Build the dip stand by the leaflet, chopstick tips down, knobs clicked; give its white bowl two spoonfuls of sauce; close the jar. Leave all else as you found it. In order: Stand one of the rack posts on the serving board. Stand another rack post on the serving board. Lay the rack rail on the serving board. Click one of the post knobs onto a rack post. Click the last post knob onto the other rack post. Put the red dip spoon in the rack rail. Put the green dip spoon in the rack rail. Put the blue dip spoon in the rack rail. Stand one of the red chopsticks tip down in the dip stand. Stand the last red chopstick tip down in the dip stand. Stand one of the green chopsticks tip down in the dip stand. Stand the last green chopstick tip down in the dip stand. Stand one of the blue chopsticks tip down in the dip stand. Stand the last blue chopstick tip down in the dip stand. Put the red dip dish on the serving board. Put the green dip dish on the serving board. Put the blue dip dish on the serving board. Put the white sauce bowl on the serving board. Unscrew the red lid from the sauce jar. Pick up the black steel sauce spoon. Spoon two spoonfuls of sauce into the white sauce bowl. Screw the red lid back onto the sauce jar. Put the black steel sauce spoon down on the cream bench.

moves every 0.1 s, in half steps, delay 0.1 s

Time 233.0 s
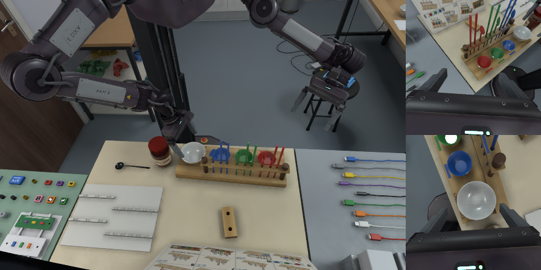C550 R475684394530595487461500408110e406571361 L578656391447572455435500576110e547596464

R486480603495484482500 L519444492501484502500e513480491
R488486580496488486500 Le509492499
R494494538496496493500
hold
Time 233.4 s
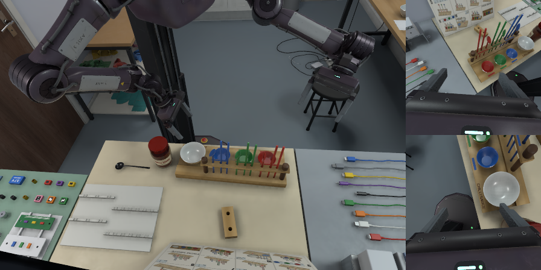C550 R472679414542590489471501404110e403579368 L582644388452572450427499568110e549592462

hold
hold
hold
hold
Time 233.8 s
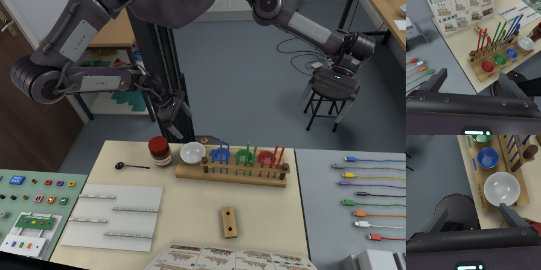C550 R472680413543590488471501404110e402580369 L582645388452572450427499568110e549592462

hold
L499496506
hold
hold
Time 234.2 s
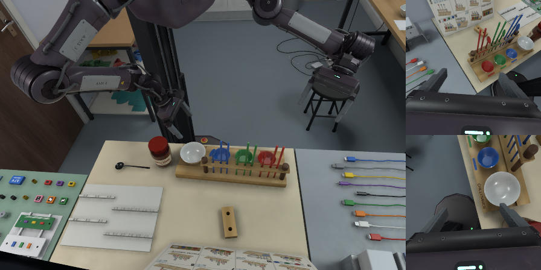C550 R472679414543590488471501404110e402580369 L582644388452572450427499568110e549592462

R486494512499496498500 L508494497500492500500
R471490524498494494500 L518490491500484500500
R453486538498492489500 L528486484502476499500e498508508
R442482546497490488500 L537484476502470499500e503510512
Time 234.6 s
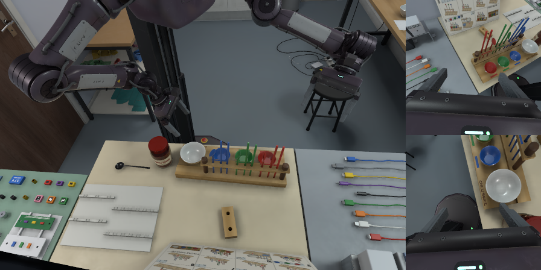C550 R468678417546588489474501403110e401579370 L585643386456572446422499562110e548593462

R437482549497488488500 L543482474502468499500e502510511
R442484546497488488500 L542484477500470500500e497508507
R457486533498492489500 L531486482500476500500e496506505
R472492523498496494500 L519492490500484500500
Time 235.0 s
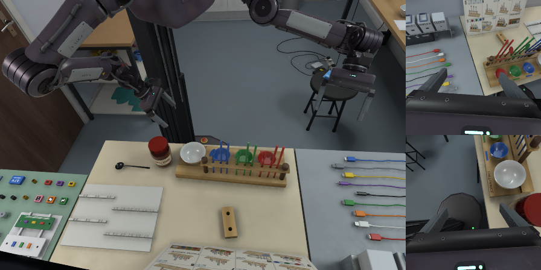C550 R455674427554584492483501402110e397578373 L594640380469573439410498543110e548595464

R486496512 L509496496499492498500
R496498505
L499498503
L499498503500500500500
hold
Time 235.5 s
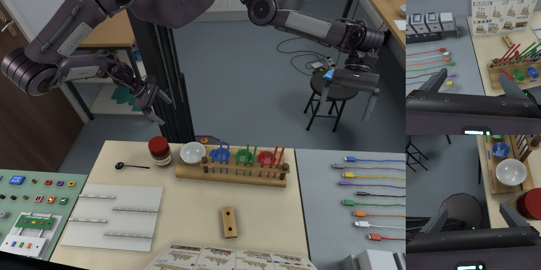C550 R453674428556582492483501401110e396578375 L596640379473573437408499538110e547595464

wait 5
L499498503
Le518496509
L499498503e528494517
Le525494517
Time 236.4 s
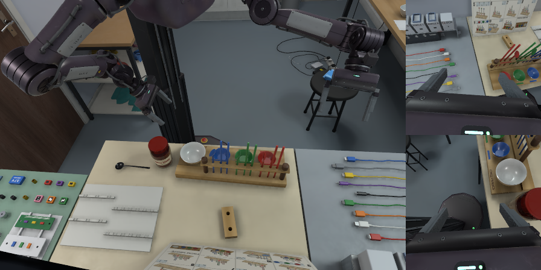C550 R453674428556582492483501401110e396578375 L596640378473573437408499538110e548595465

hold
hold
hold
hold
B500501496
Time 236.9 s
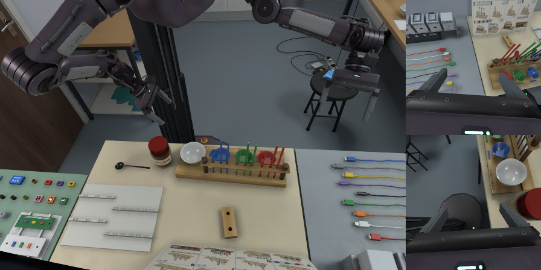C550 R453674428556582492483501401110e396578375 L596640379473573437408498538110e551595467

B501502488
B502503480
B502504473
B503505466
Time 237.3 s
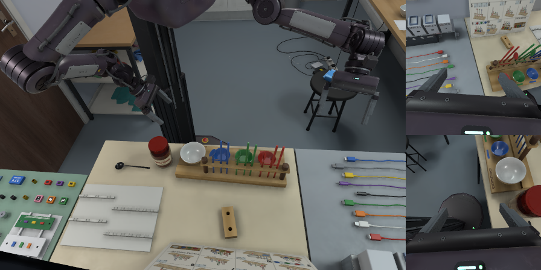C550 R452674429556582490480501402110e394578377 L594640375471573438409499541110e552595464

B504506459
B504507452
B504507446
B505508440
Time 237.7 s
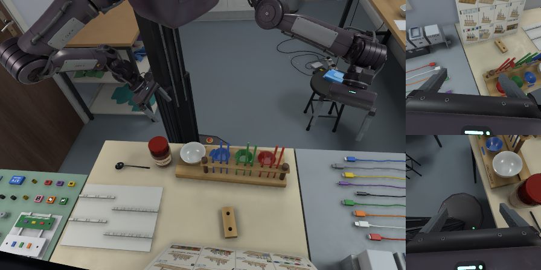C550 R449674432554582483468501405110e385578388 L584640361463573442415498552110e553595455

B506509435
B507510431
B507511427
B507511424
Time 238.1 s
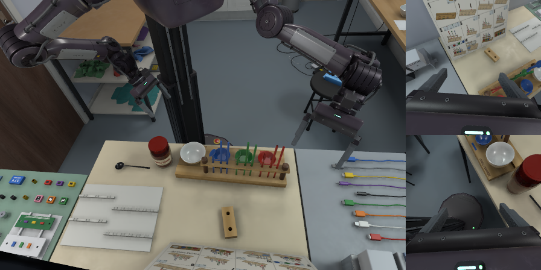C550 R446674438550582473450501413110e375578408 L564640342453573451427499568110e552595440

B507511421
B507511419
B507512418
B508512418
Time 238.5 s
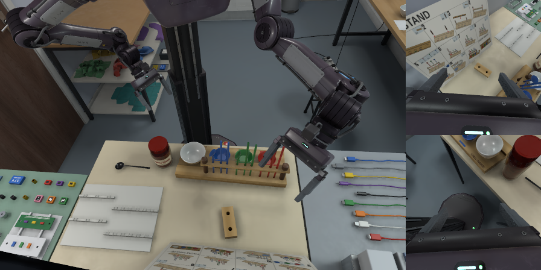C550 R444674446542582462431501428110e367578434 L535640325442573463445498583110e547595423

B508511418
B507511420
B507511421
B507511424
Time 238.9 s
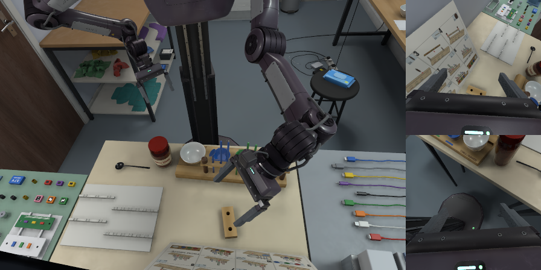C550 R444674455531583453415501447110e366578462 L502640314435573479468498595110e538595407

B507510427
B506510431
B505509435
B505509441
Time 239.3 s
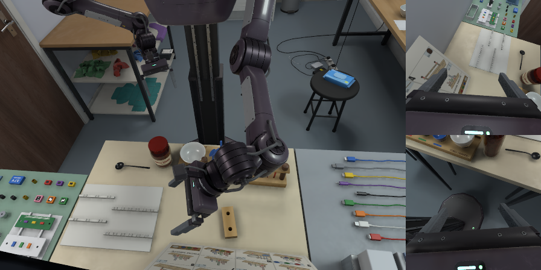C550 R445674462519582447405501468110e371578487 L470640313432573494490498599110e527595394

B505508447
B504507452
B503506459
B503505466
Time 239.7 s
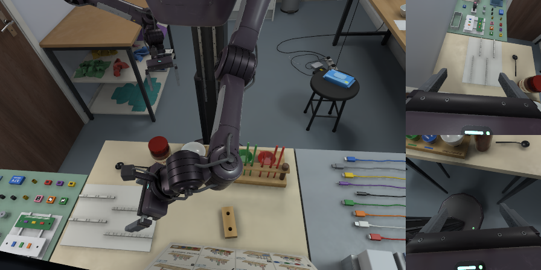C550 R448674468510582444401501484110e379578504 L447640316432573506507498600110e516595387

B503504473
B502503481
B501501489
hold
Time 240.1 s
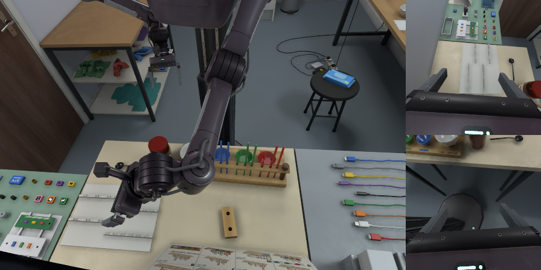C550 R449674470505582444400501492110e384578512 L436640319433573511515499599110e511595384

hold
hold
hold
R503500498498500501490 L504498502500500500480
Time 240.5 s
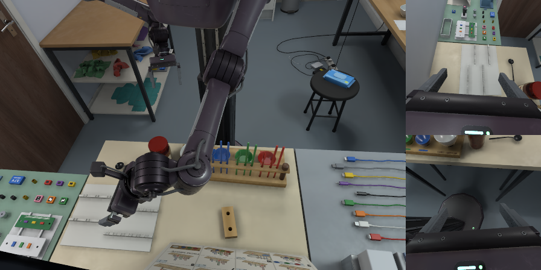C550 R449674470505582444400501493110e384578513 L435640319433573512516499599110e510595384

R503500483493502500500 L504496502496504501500
R502504463486504500500 L503492505488508501500
R502508441475504502500 L504490509481514501500
R502510424468506502500 L503488512475518502500
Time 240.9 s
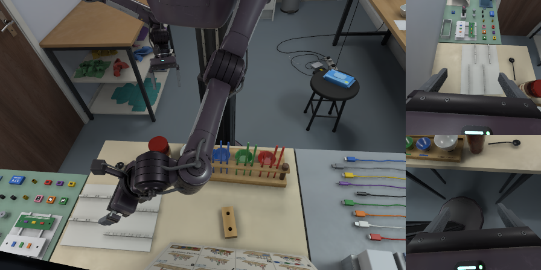C550 R449674466504579439400501494100e385580513 L435639320433574511518503598101e510595384

R503510414465508502500 L506488513472520502500
R504510411463508503500 L506488513472522502500
R504512411462508501500 L503488512472522502500
R502510412462508501500 L503488512472522502500
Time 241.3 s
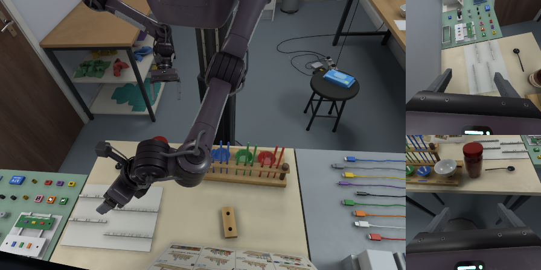C550 R450677448499561421400498500100e393590512 L435637322434575506533522592090e511599387

R500510413463508503500e547556473 L504488514472524502500
R501510415463508503500e553558467 L504488517472524502500
R503510414462508501500 L505488518474524500500
R504510416465506502500 L504488521476526499500
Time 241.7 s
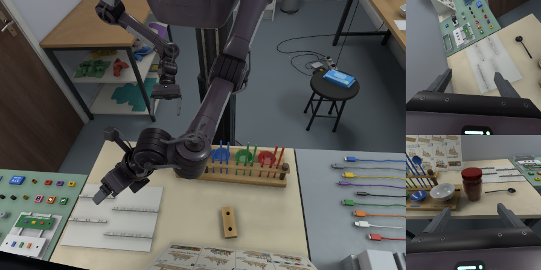C550 R449679428493536407400498506100e405602507 L435634325434575501548541578090e513602390

R501516422469506501500e576544469 L505490523476528499500
R499522433477506501500 L507492524476526499500
R501526454487504502500 L507490524476526497500e520506494
R500526471 L504488528478528496500e554498466
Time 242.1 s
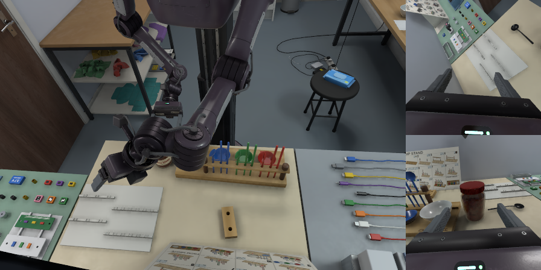C550 R449683411488513402401500512100e421613500 L436632329434575500562554558090e515604392

R499516488500500500500 L505490530479530494500e566490454
L509496535481530493500e557486460
R501502504500500500500 L507496536481530493500e548482461
R501500504 L507496539482530491500e541476461
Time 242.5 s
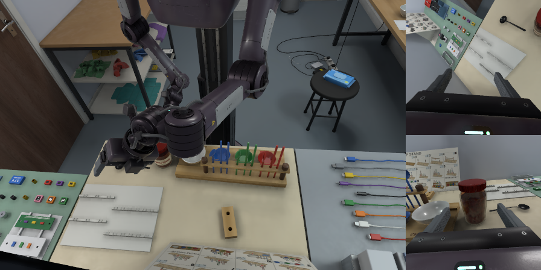C550 R449687407488511401401500512100e426615496 L437631335438578501574558533090e527603385

L508496541483530489500e533470459
L507496539485530488500e527464458
L508498541485532488500e523458458
L509498542487532487500e517454460
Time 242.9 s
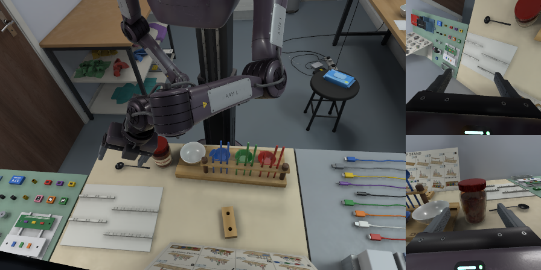C550 R449687407488510401401500512100e426615496 L438630344445584504584555507090e535597376

L510498544487530484500e510452460
L511498546487530484500e501448461
L511500546489530483500e496444464
L509500547489530483500e488442467
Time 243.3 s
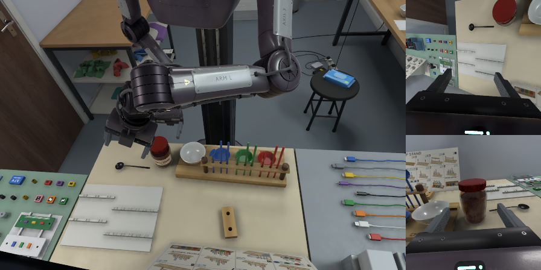C550 R449687407488510401401500512100e426615496 L440631353456590507588544481090e538587368

L509500547489530483500e483442471
L511500546491532482500e476442475
L511498546491532482500e470442479
L511498546489530483500e467442483
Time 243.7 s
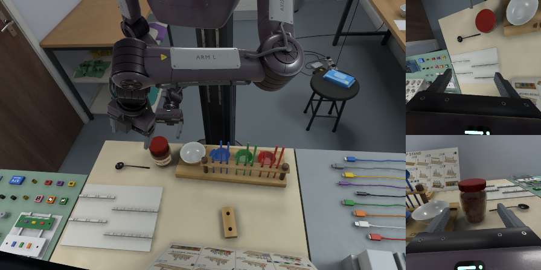C550 R449687407488510401401500512100e426615496 L442631363470595508585531458090e535574361

L511500546489530483500e463442488
L511500546491530482500e458446494
L509506547491530482500e452454500
L510520548489528483500e451466506
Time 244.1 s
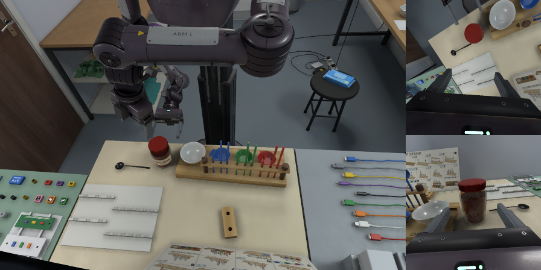C550 R449687407488510401401500512100e426615496 L444631372484599505576516437090e527562359

L511546553493524486500e453472509
L511570553494520487500e451476513
L509586547496512491500e449484517
L507592539498504494500e462514518
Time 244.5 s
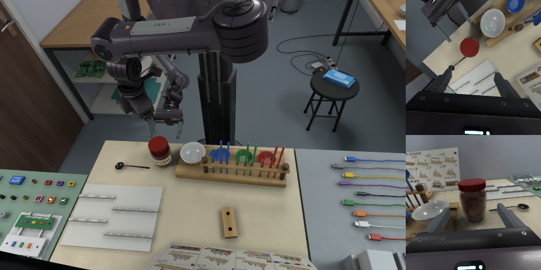C550 R449687407488510401401500512100e426615496 L446641383496600501564503423090e516555361

L507588532501502497500e476540518
L507578524e481542518
L506558513500500500500e487530513
L504536507e494522509
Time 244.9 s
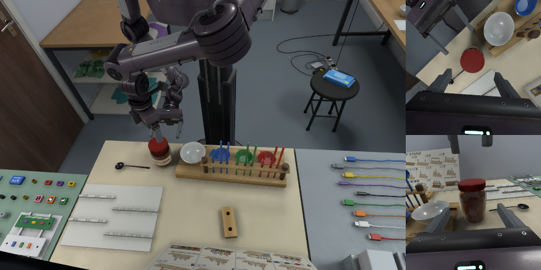C550 R449687407488511401401500512100e426615496 L447661390500600500562500421090e509561365

L502514503
L502502503
hold
hold
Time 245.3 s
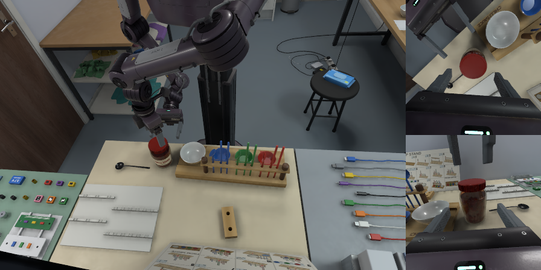C550 R449687407488510401401500512100e426615496 L447666391500600500562500422090e508564366

hold
hold
R503502501 L502500499
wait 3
R499504484 L501498502500520500500
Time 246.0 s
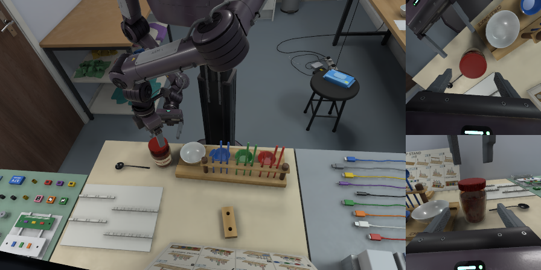C550 R449687407488511401401500512100e426615496 L447666391500600500562500422090e508564366

R496512464 L501498502500542500500
R495518448 L503500501500562500500
R495520441 L503500501500578500500
R496522443 L503498501498586501500
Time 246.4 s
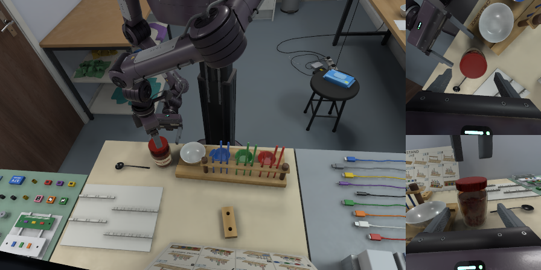C550 R448690400488510401401500512100e428617491 L447666391500600500537500407090e507561366

R496520450 L504498502498588501500
R497512463 L502498503500586500500
R499506477 L501498502500586500500e489480505
R501502490 L501498502500588500500e492488503
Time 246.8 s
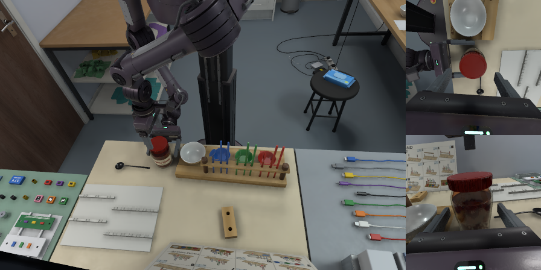C550 R447694389488510401401500512100e433619483 L447666391500600500472500404090e503555367

L504500502500584500500e498494501
R503498501 L503498501500568500500e502502499
L503500501500550500500
L503518501500526500500e501520502
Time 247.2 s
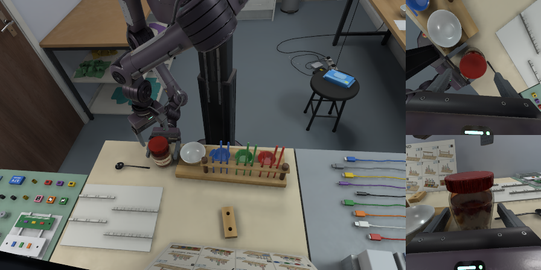C550 R446694387488510401401500512100e433620482 L447666391500600500426500433090e502553367

L501534502500508500500e505542504
L501548502e501550509
L501550502e505554511
L504542502e504544509
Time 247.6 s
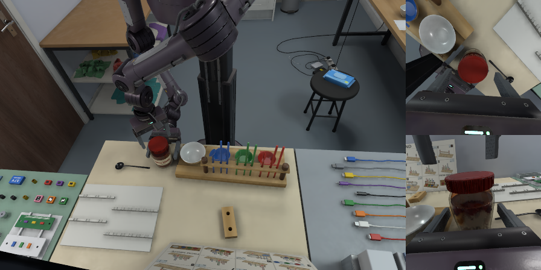C550 R447694387488511401401500512100e433620482 L447673391500600500415500447090e502560368

L503528501e500524507
L503514501e498510504
Le501504502
hold
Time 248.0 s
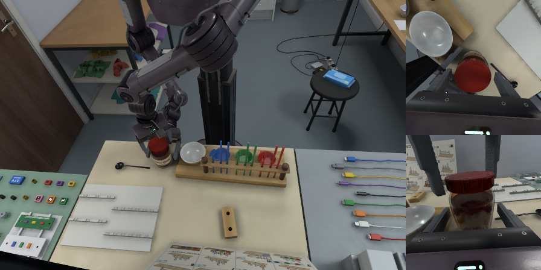C550 R447694387488510401401500512100e433620482 L447680391500600500415500447090e503566370

R501498502500500500463 L501498502500500500469
hold
hold
hold
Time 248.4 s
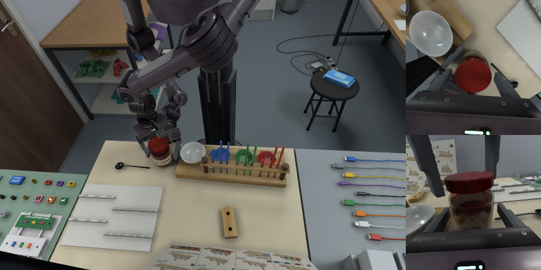C550 R447694387488511401401500512100e433619482 L447680391500600500415500447090e503567370

L503498501
hold
hold
hold
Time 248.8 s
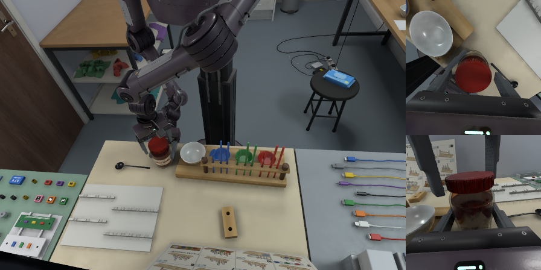C550 R447694387488511401401500512074e433619482 L447680391500600500415500447090e503567370

hold
hold
hold
hold
L501498502500478500500
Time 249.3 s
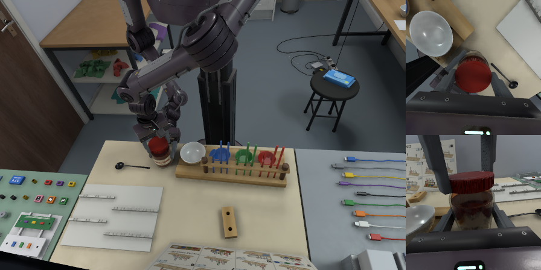C550 R447694387488511401401500512074e433619482 L447680391500600500415500447071e503566370

L501498502500452500500
L500498500498420501500
L500498500498398501500
L500498500498390501500
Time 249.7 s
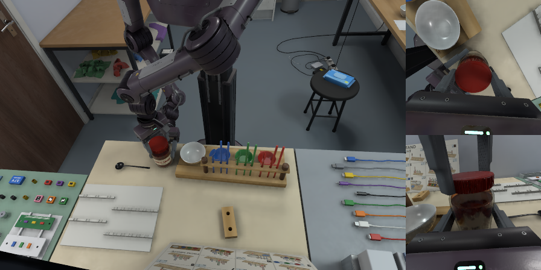C550 R447694388492510401400500508074e431619482 L447680391501600500434500425071e505569370

L502498499498392501500
L503498501500396500500
L503498501500398500500
L501498502498398501500
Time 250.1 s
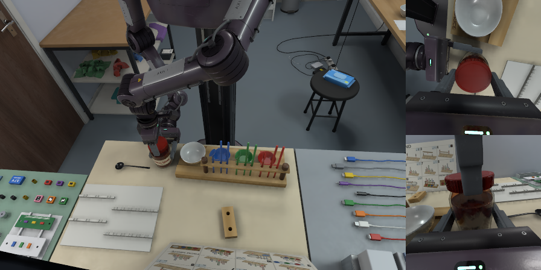C550 R446694387488511401401500512074e433619482 L447679391500600500509500400071e510577371

L501498502498398501500
L501498502500398500500
L501498502500398500500
L501498502498398501500
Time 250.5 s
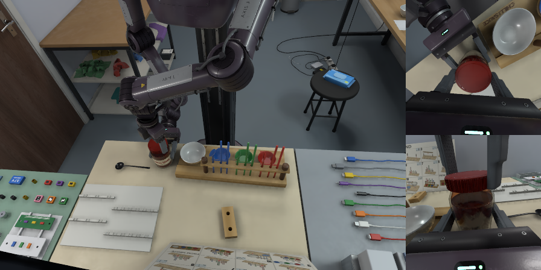C550 R446694387488511401401500512074e433619482 L447679391500600500576500435071e514584373

L503498501500398500500
L503498501500398500500
L501498502500398500500
L501498502500398500500
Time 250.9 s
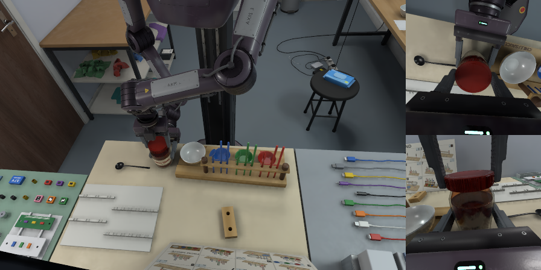C550 R447694387488511401401500512074e433619482 L447679391500600500600500507071e517591376

L501498502500398500500
L503498501500398500500e504518514
L503498501500398500500e501506504
L503498501500398500500e496496498
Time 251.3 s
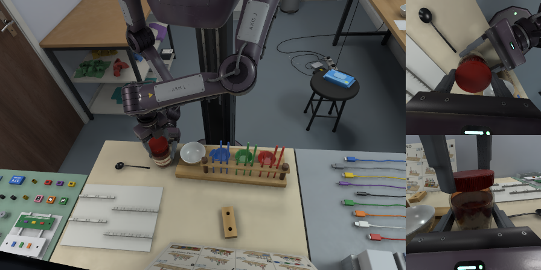C550 R447694387488511401401500512074e432620482 L447679391500600500566500575071e519596380

L503498501500398500500e494492494
L503498501500396500500e495494496
L503498501500396500500e496498498
L503498501500398500500e497498499
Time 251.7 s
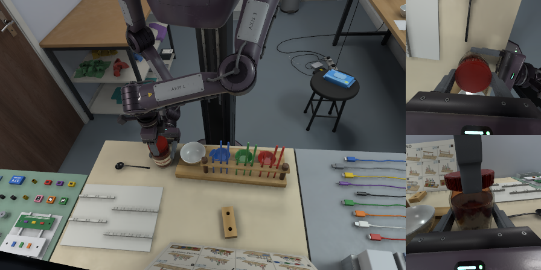C550 R447694387488511401401500512074e432620482 L447679391500600500494500600071e518595379

L503498501500402500500e497498499
L501498502500420500500e497494495
L501498502500442500500
L501492502500468500500e498492494
